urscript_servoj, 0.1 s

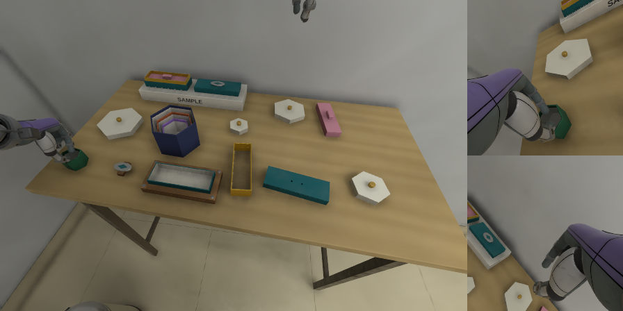R joints 134 46 -81 86 -105 83 -140, 618 -222 1153, 1 0 -100, 100 0 1, 15, tips 15 26 124, 15 67 125, 6 44 74, -10 40 66. L joints 105 72 -89 103 58 -50 44, 552 346 891, 0 0 -100, -100 -3 0, 5, tips 16 -33 122, 16 -62 123, 6 -44 74, -10 -40 66. Torso joints 409. Base. Camera 169 -12 1283, 62 -10 -78, -16 -99 0
servoj([2.3338, 0.8057, -1.4111, 1.5070, -1.8255, 1.4401, -2.4477]) # right
rq_move(216) # right
set_thumb([0.015, 0.026, 0.124]) # right
set_index([0.015, 0.067, 0.125]) # right
set_middle([0.006, 0.044, 0.074]) # right
set_ring([-0.010, 0.040, 0.066]) # right
servoj([1.8297, 1.2565, -1.5584, 1.7939, 1.0132, -0.8760, 0.7744]) # left
rq_move(241) # left
set_thumb([0.016, -0.033, 0.122]) # left
set_index([0.016, -0.062, 0.123]) # left
set_middle([0.006, -0.044, 0.074]) # left
set_ring([-0.010, -0.040, 0.066]) # left
set_torso([0.409])
set_base([0.000, 0.000, 0.0000])

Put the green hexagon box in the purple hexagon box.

set_middle([0.006, 0.043, 0.074]) # right
servoj([1.8383, 1.2604, -1.5516, 1.7997, 1.0237, -0.8885, 0.7672]) # left
rq_move(157) # left
set_thumb([0.015, -0.013, 0.124]) # left
set_index([0.015, -0.078, 0.126]) # left
